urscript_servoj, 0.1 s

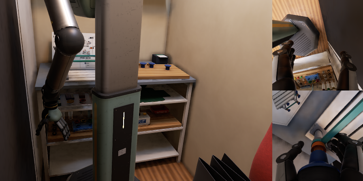R joints 83 -2 -121 49 -61 13 -57, 616 -35 930, 1 0 -100, -92 -40 -1, 79, tips 0 -49 145, 23 47 147, 0 48 147, -23 48 147. L joints -48 1 0 95 0 -47 -131, 75 252 670, 0 2 -100, 66 75 1, 126, tips 0 76 145, 23 -74 147, 0 -74 147, -23 -74 147. Torso joints 911. Base. Camera -929 575 1301, 71 -61 -35, -63 -78 6
servoj([1.4418, -0.0338, -2.1156, 0.8639, -1.0618, 0.2276, -0.9900]) # right
rq_move(95) # right
set_thumb([0.000, -0.049, 0.145]) # right
set_index([0.023, 0.047, 0.147]) # right
set_middle([0.000, 0.048, 0.147]) # right
set_ring([-0.023, 0.048, 0.147]) # right
servoj([-0.8378, 0.0255, 0.0035, 1.6589, 0.0043, -0.8227, -2.2831]) # left
rq_move(0) # left
set_thumb([0.000, 0.076, 0.145]) # left
set_index([0.023, -0.074, 0.147]) # left
set_middle([0.000, -0.074, 0.147]) # left
set_ring([-0.023, -0.074, 0.147]) # left
set_torso([0.911])
set_base([0.000, 0.000, 0.0000])

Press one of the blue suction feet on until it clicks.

servoj([1.4274, -0.0430, -2.1251, 0.8398, -1.0526, 0.2322, -0.9985]) # right
set_index([0.023, 0.048, 0.147]) # right
servoj([-0.8362, 0.0256, 0.0036, 1.6592, 0.0041, -0.8257, -2.2831]) # left
set_base([0.000, 0.000, 0.0005])
